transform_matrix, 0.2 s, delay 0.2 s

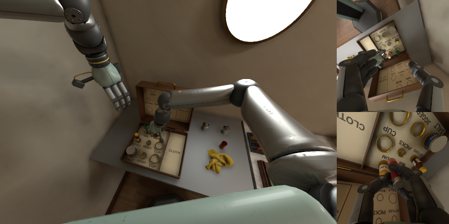R 517 16 152, 24 19 -95, -20 97 15, 17, tips 0 -10 143, 23 0 145, 0 25 148, -23 -8 141. L 504 150 458, 0 0 -100, 81 59 0, 73, tips 0 46 145, 23 -44 146, 0 -45 147, -23 -44 146. Base. Head -8 48. Camera 134 -10 764, 66 -9 -75, -14 -99 0
right matrix: -0.951 -0.199 0.237 0.517 -0.155 0.969 0.193 0.016 -0.268 0.147 -0.952 0.152; gripper: 0.017; thumb: 0.000 -0.010 0.143; index: 0.023 0.000 0.145; middle: 0.000 0.025 0.148; ring: -0.023 -0.008 0.141
left matrix: -0.588 0.809 0.004 0.504 0.809 0.588 -0.005 0.150 -0.006 0.000 -1.000 0.458; gripper: 0.073; thumb: 0.000 0.046 0.145; index: 0.023 -0.044 0.146; middle: 0.000 -0.045 0.147; ring: -0.023 -0.044 0.146
base: 0.000 0.000 0.000
head: -0.136 0.838

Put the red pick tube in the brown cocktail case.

right matrix: -0.965 -0.060 0.254 0.521 -0.015 0.984 0.176 0.075 -0.260 0.166 -0.951 0.118; gripper: 0.002; thumb: 0.000 0.011 0.132; index: 0.023 0.001 0.146; middle: 0.000 -0.012 0.131; ring: -0.023 -0.011 0.139
left matrix: -0.587 0.809 0.004 0.504 0.809 0.587 -0.007 0.152 -0.008 -0.001 -1.000 0.457; index: 0.023 -0.045 0.146; middle: 0.000 -0.045 0.146
